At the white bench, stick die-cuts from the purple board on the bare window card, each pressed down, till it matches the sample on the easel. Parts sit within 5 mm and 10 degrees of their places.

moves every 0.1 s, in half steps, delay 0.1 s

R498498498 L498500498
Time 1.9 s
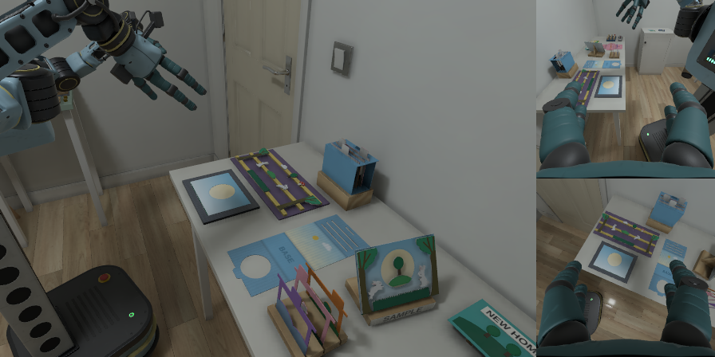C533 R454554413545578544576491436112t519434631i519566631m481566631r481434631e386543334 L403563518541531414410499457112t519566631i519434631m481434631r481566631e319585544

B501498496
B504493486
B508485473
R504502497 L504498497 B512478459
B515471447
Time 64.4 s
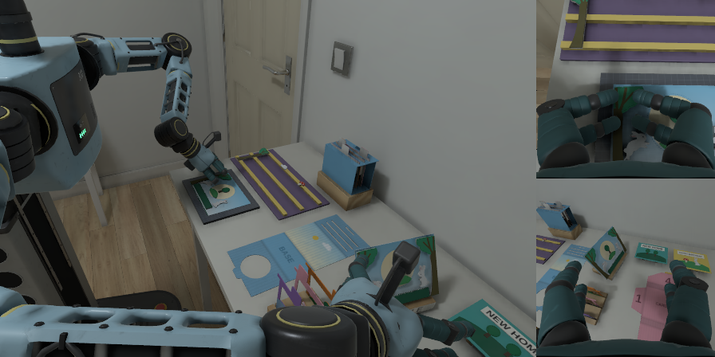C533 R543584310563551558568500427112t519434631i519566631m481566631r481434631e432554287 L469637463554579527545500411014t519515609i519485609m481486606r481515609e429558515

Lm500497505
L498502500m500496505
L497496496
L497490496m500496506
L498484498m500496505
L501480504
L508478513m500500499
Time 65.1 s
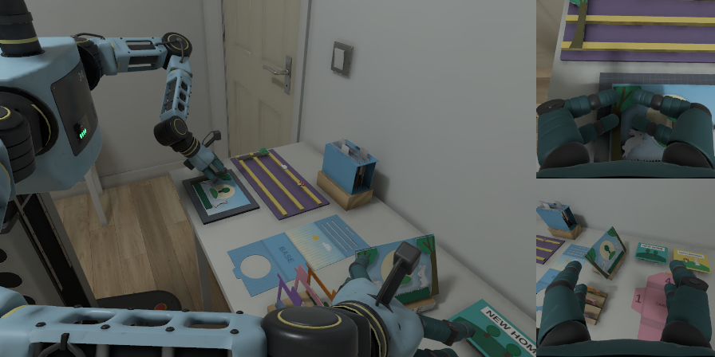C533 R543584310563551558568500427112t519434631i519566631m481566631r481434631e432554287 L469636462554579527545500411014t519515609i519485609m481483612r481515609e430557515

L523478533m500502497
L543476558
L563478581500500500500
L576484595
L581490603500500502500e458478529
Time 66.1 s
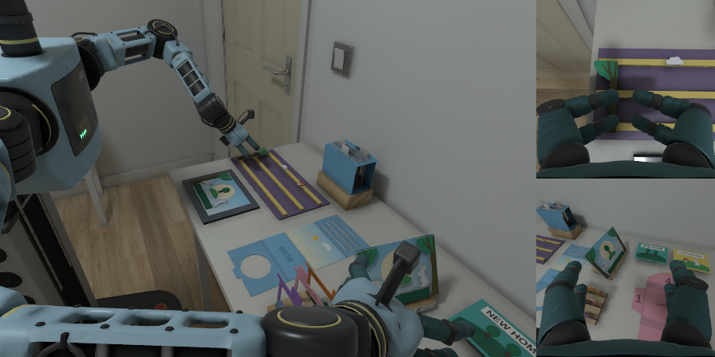C533 R543584310563551558568500426112t519434631i519566631m481566631r481434631e432554287 L493631491553580527545500411014t519515609i519485609m481484609r481515609e417550525

L526516536
hold
hold
L498500500
hold
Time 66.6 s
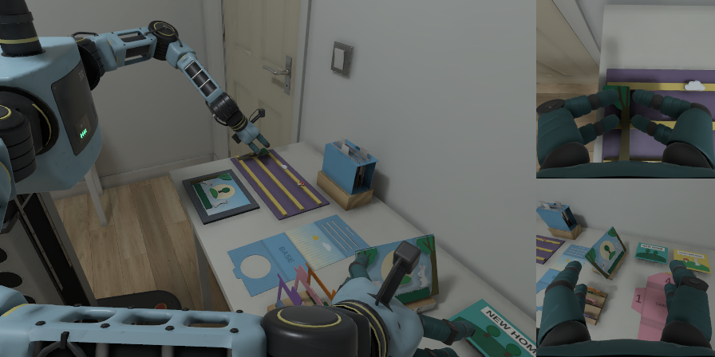C533 R543584310563551558568500427112t519434631i519566631m481566631r481434631e432554287 L500634500554580527545500411014t519515609i519485609m481484609r481515609e418551524

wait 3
L498500500
hold
hold
L498506502
L498510502500502500500
L498514502
L498514502t500495500i500505500m500505500r500495500
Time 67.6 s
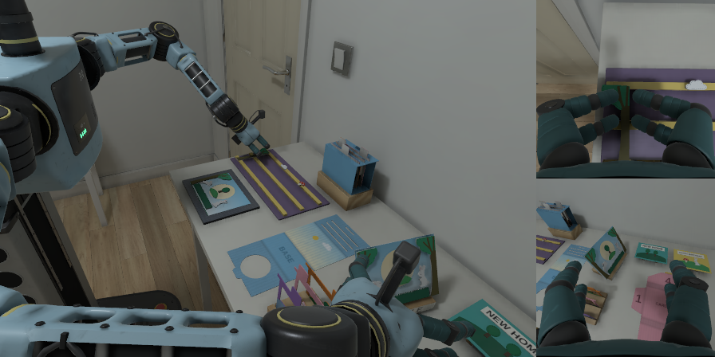C533 R543584310563551558568500427112t519434631i519566631m481566631r481434631e432554287 L500635499554580527545500411014t519515609i519485609m481484609r481515609e418551524

L498510502
Lt500495500i500505500m500505500r500495500
L498502500t500495500i500505500m500505500r500495500
Lt500495500i500505500m500505500r500495500
Lt500495500i500505500m500505500r500495500
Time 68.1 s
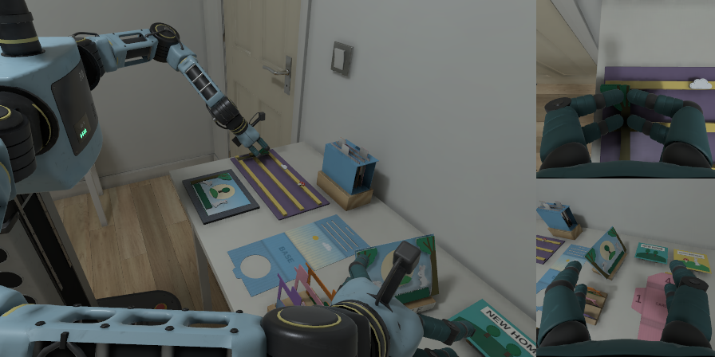C533 R543584310563551558568500427112t519434631i519566631m481566631r481434631e432554287 L500637500554580527544500410001t519508609i519491609m481490609r481509609e419552524

Lt500499499i500500499m500501499r500499499
Lt500499498i500502498m500504497r500496497
Lt500500498i500501498m500503497r500497497
L498498502t500499499i500502498m500504497r500496497
L498492502i500501499m500503498r500497498
L498484502
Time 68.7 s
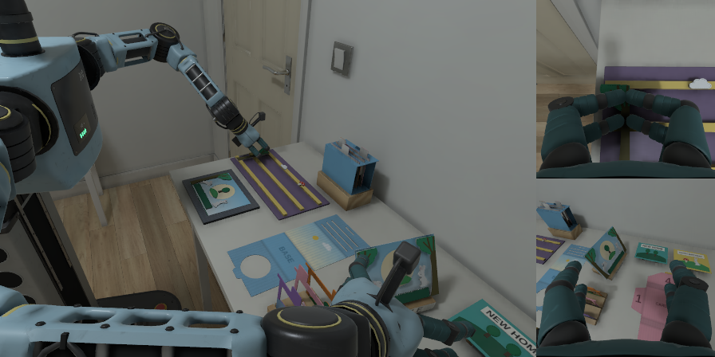C533 R543584310563551558568500427112t519434631i519566631m481566631r481434631e432554287 L500637500554580527544500410000t519506608i519493608m481491610r481509610e419552524

L496478501
L496482501
hold
hold
hold
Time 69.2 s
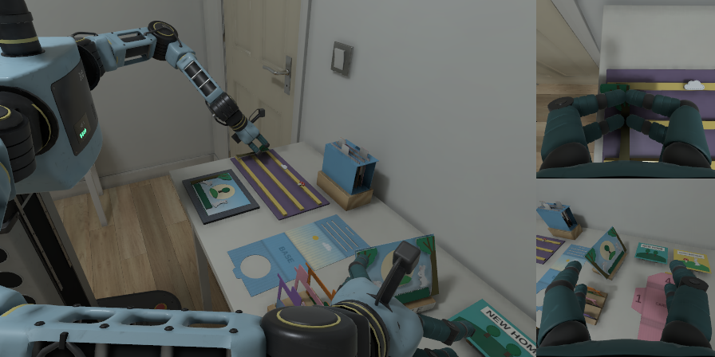C533 R543584310563551558568500427112t519434631i519566631m481566631r481434631e432554287 L500634500554580527544500410000t519506608i519493608m481491610r481509610e417551525

L496496488
L494494473
L486490439
L482490412e537496476
L476490386e551498464
L475494376e561502452
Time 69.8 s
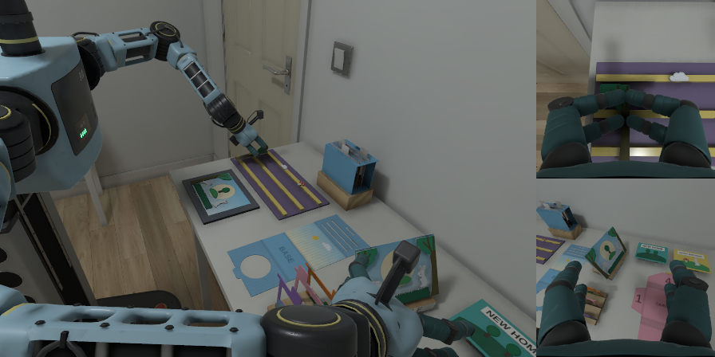C533 R543584310563551558568500426112t519434631i519566631m481566631r481434631e432554287 L499633491554580527544500410000t519506608i519493608m481491610r481509610e421551523

L474496371500498500500e566506445
L473498369e569508435
L471500369
L471500369
L471500369
